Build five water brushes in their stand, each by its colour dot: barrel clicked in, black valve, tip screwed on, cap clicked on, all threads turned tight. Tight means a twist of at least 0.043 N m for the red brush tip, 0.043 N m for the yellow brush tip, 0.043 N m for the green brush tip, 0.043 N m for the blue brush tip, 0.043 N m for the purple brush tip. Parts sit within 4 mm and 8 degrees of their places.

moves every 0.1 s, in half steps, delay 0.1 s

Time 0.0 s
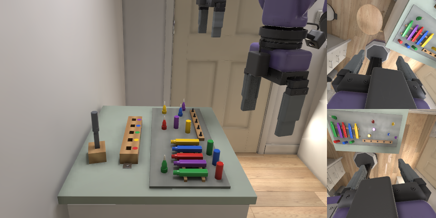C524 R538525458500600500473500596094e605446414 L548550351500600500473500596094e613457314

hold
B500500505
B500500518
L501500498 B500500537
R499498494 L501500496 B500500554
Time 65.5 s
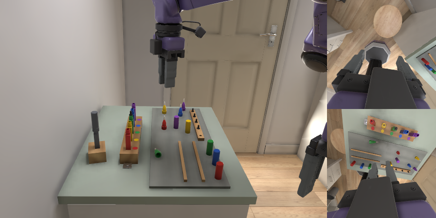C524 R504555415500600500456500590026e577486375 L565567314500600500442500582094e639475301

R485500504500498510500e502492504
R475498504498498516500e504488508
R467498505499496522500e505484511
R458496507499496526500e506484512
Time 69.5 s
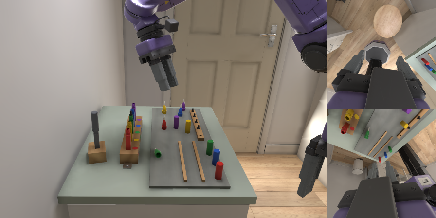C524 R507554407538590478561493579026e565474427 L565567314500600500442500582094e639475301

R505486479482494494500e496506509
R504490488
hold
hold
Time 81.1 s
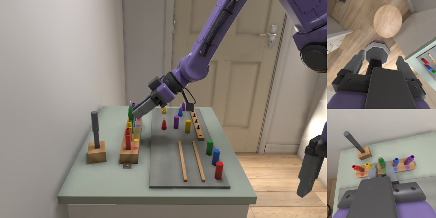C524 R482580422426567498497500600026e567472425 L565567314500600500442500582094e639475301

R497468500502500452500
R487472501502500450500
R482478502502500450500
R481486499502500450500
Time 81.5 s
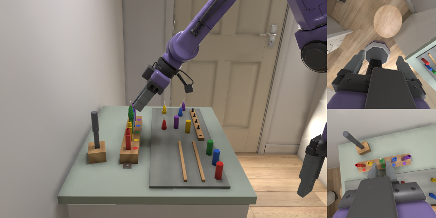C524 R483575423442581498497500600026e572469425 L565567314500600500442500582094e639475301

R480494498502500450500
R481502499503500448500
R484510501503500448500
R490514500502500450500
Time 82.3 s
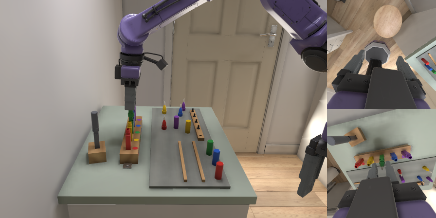C524 R478576422496600500498500600026e556483424 L565567314500600500442500582094e639475301

hold
hold
hold
R500500500500454500500
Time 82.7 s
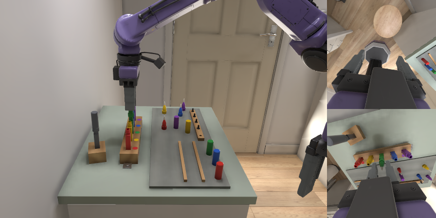C524 R478576422499600499498501600026e554486424 L565567314500600500442500582094e639475301

R500500500502406501500
R500500500502368501500
R500500500502354501500
R500500500500352500500
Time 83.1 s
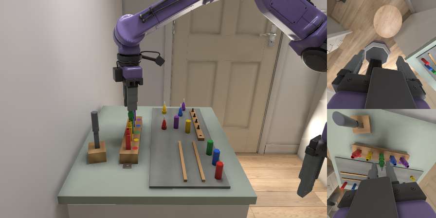C524 R478576422499600500451500587026e554486428 L565567314500600500442500582094e639475301

R500500500500352500500
R500500500500352500500
R500498500502352501500
R500498500502352501500
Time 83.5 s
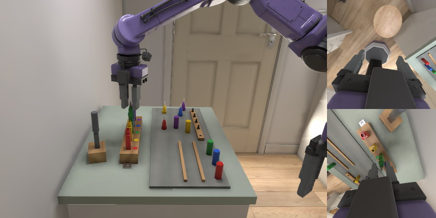C524 R478576422500600499403500523026e554488436 L565567314500600500442500582094e639475301

R500498500502352501500
R500500500500352500500
R500500500500352500500
R500500500500352500500e499538546
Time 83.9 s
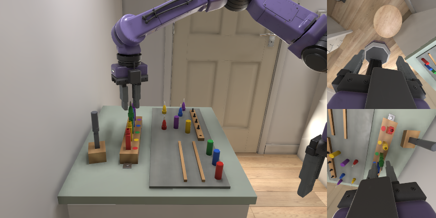C524 R478576422500600500412500452026e554492443 L565567314500600500442500582094e639475301

R500500500500352500500
R500500500500352500500
R500500500500352500500
R500500500499352502500
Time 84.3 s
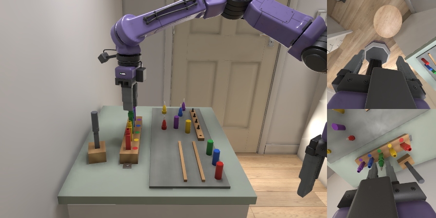C524 R478576422500600500486500401026e554498450 L565567314500600500442500582094e639475301

R501500498499360502500
R501500498500400500500
R502500501502444501500
hold
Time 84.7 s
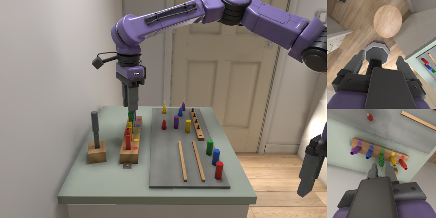C524 R478576422500600500551500414026e554503454 L565567314500600500442500582094e639475301

hold
hold
hold
R500504500
R501512498500500497500
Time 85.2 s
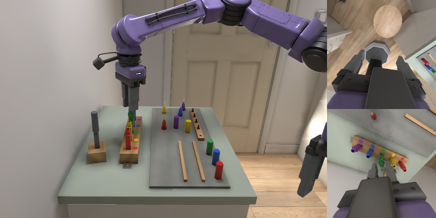C524 R478576423499600500558501419026e554503455 L565567314500600500442500582094e639475301

R501522498
R500530500
R500532500
R500528500
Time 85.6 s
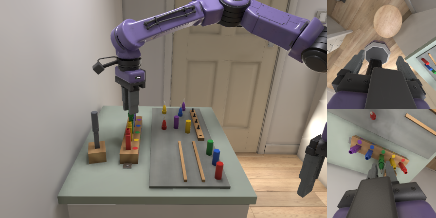C524 R478580422501600500558500419026e553504454 L565567314500600500442500582094e639475301

hold
hold
hold
R500500500500500500474
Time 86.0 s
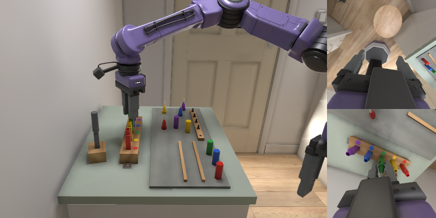C524 R478582422501600500558500419026e552505454 L565567314500600500442500582094e639475301

hold
hold
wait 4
R500502500500508500500
R500502500500546500500
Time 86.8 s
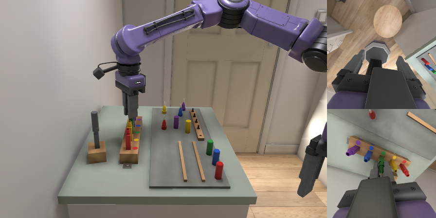C524 R478582422501600500558500419017e552505454 L565567314500600500442500582094e639475301

R500502500502590501500
R500502500502624501500e500478483
R500502500502640501500
R500502500500644500500
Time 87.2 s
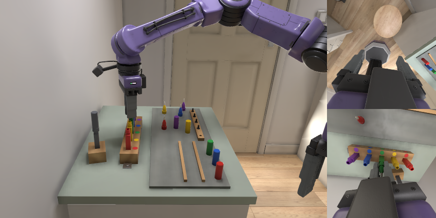C524 R478583422500600500533500406017e552503452 L565567314500600500442500582094e639475301

R500502500500646500500
R500502500500646500500
R498502499500644500500
R500502500500644500500
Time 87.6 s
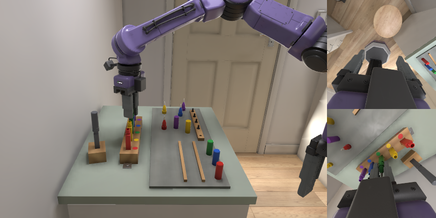C524 R478583422500600500446500416017e552498447 L565567314500600500442500582094e639475301

R500502500500644500500
R500502500500646500500
R498502499500646500500
R498502499501646498500e498482454
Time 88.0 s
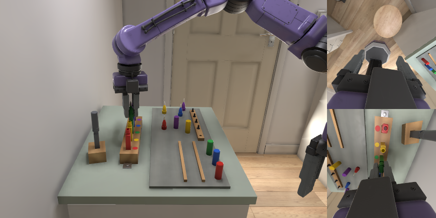C524 R478583422500600500404500471017e553493440 L565567314500600500442500582094e639475301

R498502499501644498500
R498502499500644500500
R500502500500644500500
R500502500500646500500
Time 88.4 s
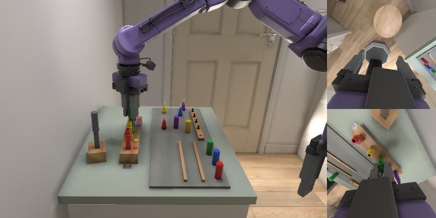C524 R478583422500600500419500558017e552490433 L565567314500600500442500582094e639475301

R500502500500646500500
R500502500500646500500
R498502499500644500500
R498502499500644500500
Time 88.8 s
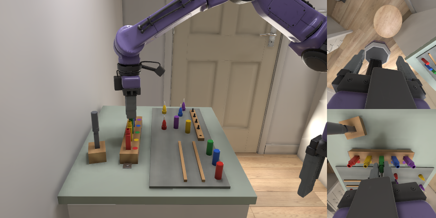C524 R478583422500600500487500599017e552489425 L565567314500600500442500582094e639475301

R498500499500644500500
R498500499500644500500
R498500499500644500500
R500500500500646500500
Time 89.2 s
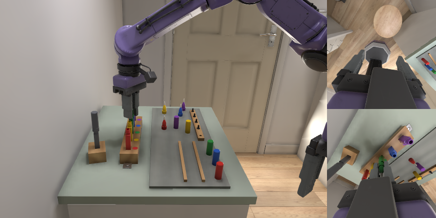C524 R478583422500600500563500578017e552489417 L565567314500600500442500582094e639475301

R500500500502646501500
R500500500502646501500
R498500499500644500500
R500500500500644500500
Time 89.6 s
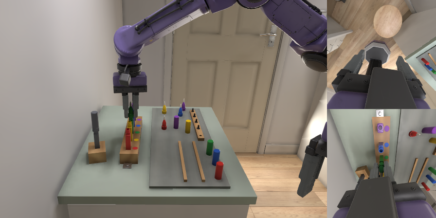C524 R478583422500600500598500518017e552490410 L565567314500600500442500582094e639475301

R500500500500644500500
R500498500502646501500
R500498500500638500500
R500498500500600500500
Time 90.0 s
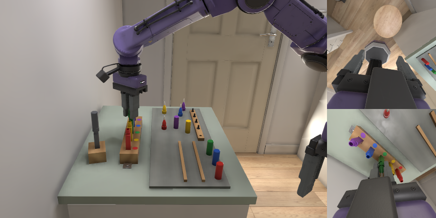C524 R478583422500600500574500433017e552492405 L565567314500600500442500582094e639475301

R500498500500556500500
hold
hold
hold
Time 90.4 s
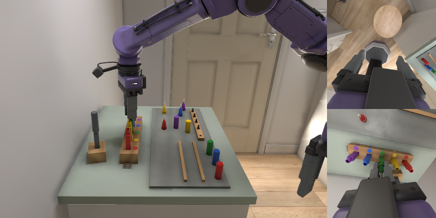C524 R478583422500600500538500408017e552494403 L565567314500600500442500582094e639475301

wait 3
R500496500
hold
hold
R500496500500500500510
R500496500500500500507
hold
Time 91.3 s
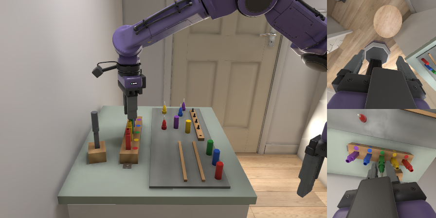C524 R478583422500600500538500408027e552494403 L565567314500600500442500582094e639475301

hold
R500502500500476500500
R501502498500432500500
R503500500499390502500
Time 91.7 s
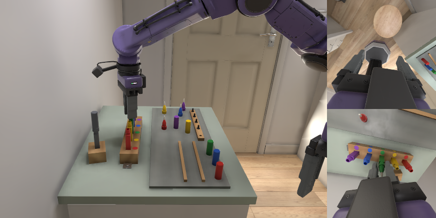C524 R478583422501600500543500410024e552494403 L565567314500600500442500582094e639475301

R503500500499366502500e502488521
R502498501499358502500
R500500500500356500500
R500500500500354500500
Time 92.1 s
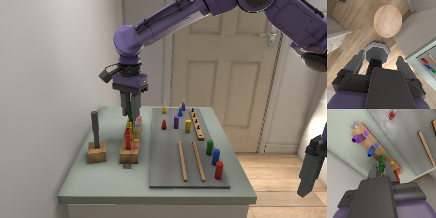C524 R478583422500600500592500461024e552492407 L565567314500600500442500582094e639475301

R500500500500354500500
R500500500500354500500
R501498498500356500500
R500500500500356500500
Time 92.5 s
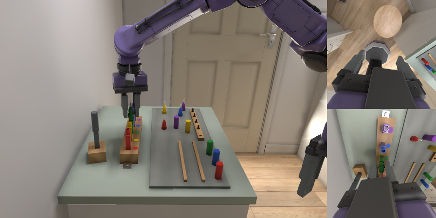C524 R478583423500600500592500540024e552490412 L565567314500600500442500582094e639475301

R501498498500356500500
R500500500500354500500
R500498500500354500500
R500500500500354500500
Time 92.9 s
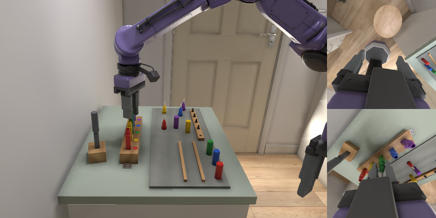C524 R478583422500600500534500594024e552489419 L565567314500600500442500582094e639475301

R500500500500356500500
R500500500500356500500
R500500500500356500500
R500500500500354500500
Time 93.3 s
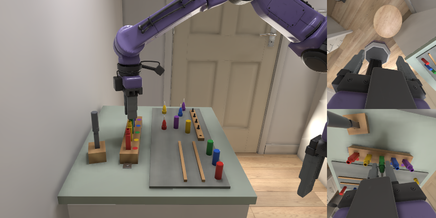C524 R478583422500600500455500589024e552489427 L565567314500600500442500582094e639475301

R500500500500354500500
R500498500500354500500
R500498500500356500500
R500498500500356500500
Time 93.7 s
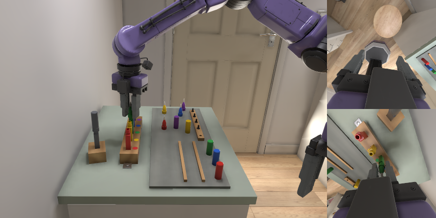C524 R478583422500600500404500528024e552491435 L565567314500600500442500582094e639475301

R500500500500356500500
R500500500500356500500
R501500498500356500500
R501500498500356500500
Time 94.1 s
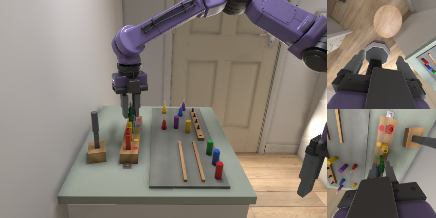C524 R478583422500600500414500450024e552495443 L565567314500600500442500582094e639475301

R503500500500354500500
R502500501500354500500
R500500500498354499500
R500500500498356499500
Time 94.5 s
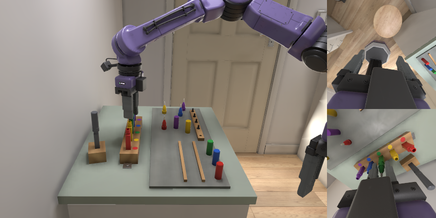C524 R478583422500600500477500403024e552499449 L565567314500600500442500582094e639475301

R500500500500356500500
R500500500499380502500
R500500500499422502500
hold
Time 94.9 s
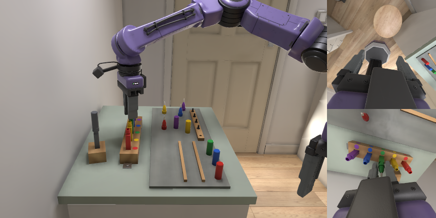C524 R478583422500600500550500414024e552504453 L565567314500600500442500582094e639475301

R500498500500490500500
R501498498500498500497
hold
R501500498500500500497
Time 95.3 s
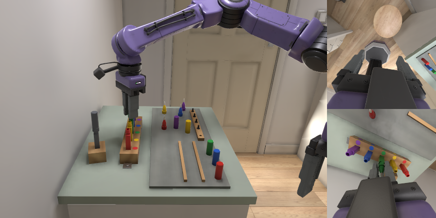C524 R478583422500600500558500419021e553505454 L565567314500600500442500582094e639475301

R500500500
R500500500500502500497
hold
hold
R500500500500500500500
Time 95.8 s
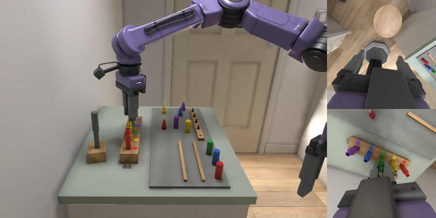C524 R478583422500600500558500418018e553505454 L565567314500600500442500582094e639475301

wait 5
R500502500
hold
hold
R500502500500544500500
R500502500500590500500e498488489
R500504500500630500500
R500504500500642500500
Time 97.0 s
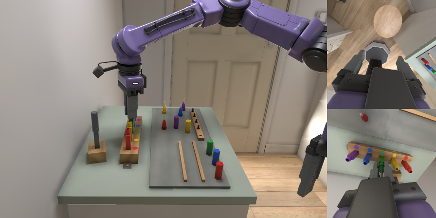C524 R478583422500600500534500406018e552504453 L565567314500600500442500582094e639475301

R500504500500646500500
R500504500501646498500
R500504500501646498500
R500504500501644498500
